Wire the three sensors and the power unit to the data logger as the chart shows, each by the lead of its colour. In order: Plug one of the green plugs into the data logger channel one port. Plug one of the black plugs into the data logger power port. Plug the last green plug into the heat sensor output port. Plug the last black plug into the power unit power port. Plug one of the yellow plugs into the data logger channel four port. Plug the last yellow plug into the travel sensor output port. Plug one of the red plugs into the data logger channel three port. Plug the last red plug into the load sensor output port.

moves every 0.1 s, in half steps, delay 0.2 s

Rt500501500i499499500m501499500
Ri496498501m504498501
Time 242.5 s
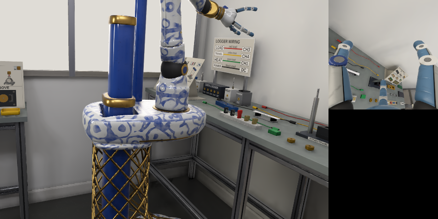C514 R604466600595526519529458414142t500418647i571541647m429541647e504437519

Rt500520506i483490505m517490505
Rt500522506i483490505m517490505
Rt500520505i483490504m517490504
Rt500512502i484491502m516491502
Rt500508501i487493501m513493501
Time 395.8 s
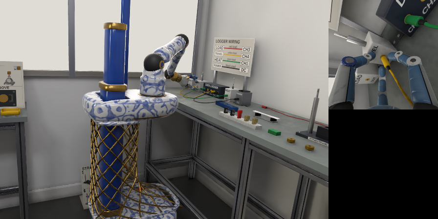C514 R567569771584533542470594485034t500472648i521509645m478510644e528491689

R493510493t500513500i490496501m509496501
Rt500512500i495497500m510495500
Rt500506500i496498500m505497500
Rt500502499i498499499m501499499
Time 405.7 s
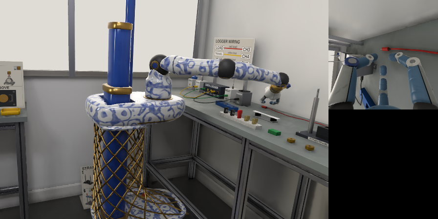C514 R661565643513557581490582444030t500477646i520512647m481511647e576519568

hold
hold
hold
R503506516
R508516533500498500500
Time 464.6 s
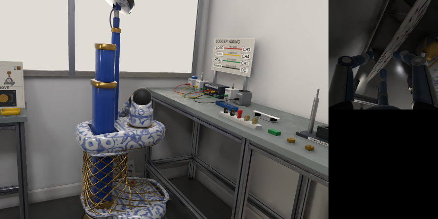C514 R408721737500600499544499410052t500466647i529517646m470517647e458599717

R506540489
R508534488
R506526489
R504520491
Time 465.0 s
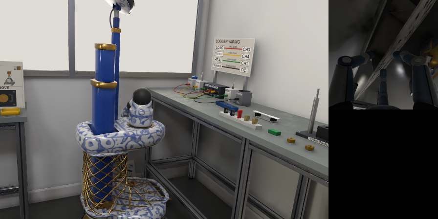C514 R409730735500600500543500410052t500466647i529517646m470517647e456606713

R501510496
hold
hold
hold
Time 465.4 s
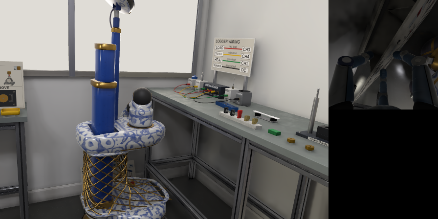C514 R409733734500600500543500410052t500466647i529517646m470517647e456608713

Rt500510502i492495500m508495499
Rt500516499m508495500
Rt500517498
Rt500519495
Rt500518494
Rt500517494
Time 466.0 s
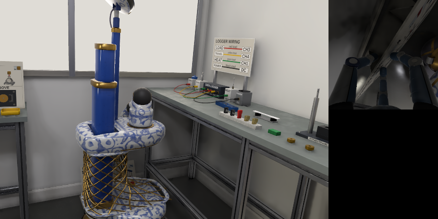C514 R409733734500600500543500410030t500482646i522513647m477513647e456608713

Rt500517493
Rt500516493m501497499
R502502498t500517492i500496500m502494498
Rt500518491i500492500m503490498
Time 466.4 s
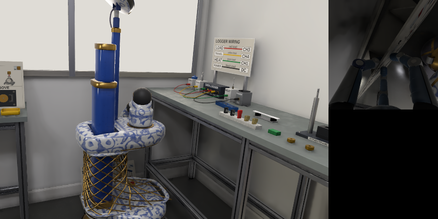C514 R409733734500600500543500410023t500495644i521516647m478516647e456607713

Ri500489500m503486497
Ri500485499m504483496
R501504496i498484498m506482495
R504500489
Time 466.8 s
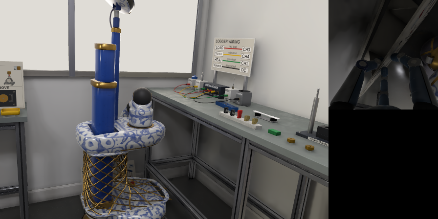C514 R409732734501600500543500410022t500496645i521516648m478516647e456607713

R508492480500500502500
R515486471
R519480462
R524476453
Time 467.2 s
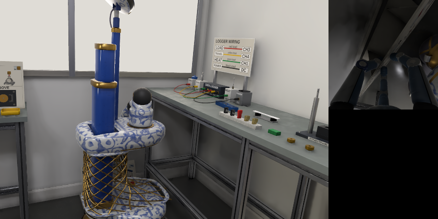C514 R411731731500600500543500410021t500496646i521514648m479514647e457604715

R526474446
R528474442
R530472441498500500500
R528472444
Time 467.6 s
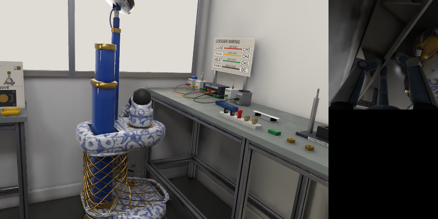C514 R416726720500600500543500410018t500497645i521512648m480512647e459594718

R526474452
R513484471
R504494489
hold
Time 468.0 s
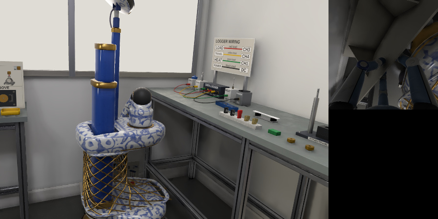C514 R420721710499600500543500410017t500498644i521512648m480511646e462589720

hold
hold
hold
hold
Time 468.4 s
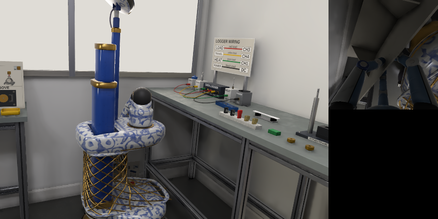C514 R420721710500600499543500410017t500498645i521512648m480511646e462589720

R502500500
hold
hold
hold
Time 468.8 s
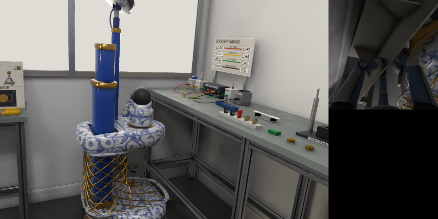C514 R421721710500600499543500410017t500498645i521512648m480511646e462589720

R500496500
R500488500e494486501
R500476500e494474499
R500466500e498466498
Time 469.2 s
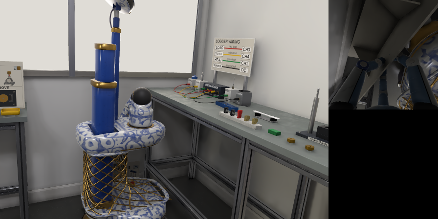C514 R421720710500600499543500410017t500498645i521512648m480511646e461588720

R500458500e500458500
R500450500e500452502
R500444500e502448502
R500448500e502450502
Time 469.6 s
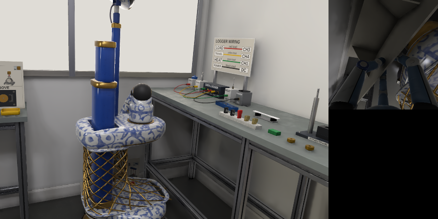C514 R421712710500600499543500410017t500498645i521512648m480511646e461579720

R500456500e500458500
R500460498e500460500
R500460500e500460500
R500458500e500458500
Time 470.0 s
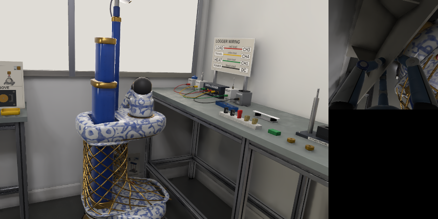C514 R420702710500600500543500410017t500498645i521512648m480511646e461570720

R500454500e500456500
R500452500e500454500
R500454500e500454500
R500454500e500454500
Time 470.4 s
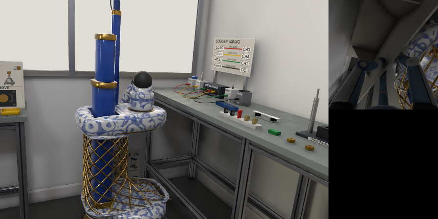C514 R420693710500600499543500410017t500498645i521512648m480511646e462561720

R500456500e500456500
R500454500e500454500
R500452500e500454500
R500452500e500452500
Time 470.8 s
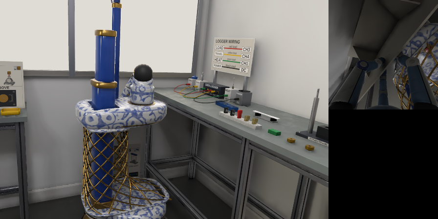C514 R420684710500600499543500410017t500498645i521512648m480511646e461551720

R500452500e500454500
R500454500e500454500
R500458500e498458498
R500470500e498468498
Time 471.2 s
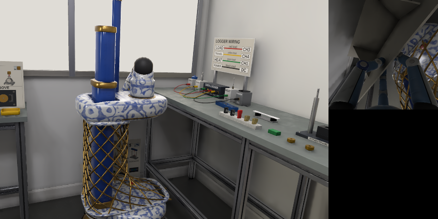C514 R420674710500600499543500410017t500498645i521512648m480511646e461542720

R500480500e500480498
hold
hold
hold
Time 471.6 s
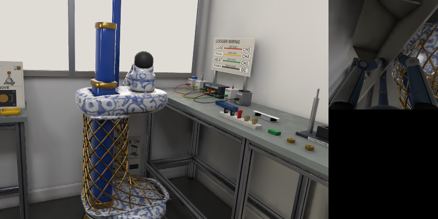C514 R420670710500600499543500410017t500498645i521512648m480511646e461537720

hold
R500492500
R502472498
R502446498
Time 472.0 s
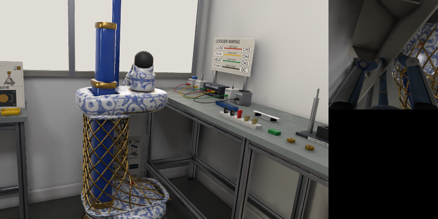C514 R420669710500600499543500410017t500498645i521512648m480511646e461537720

R502420498
R502404498
R501394496
R501392496
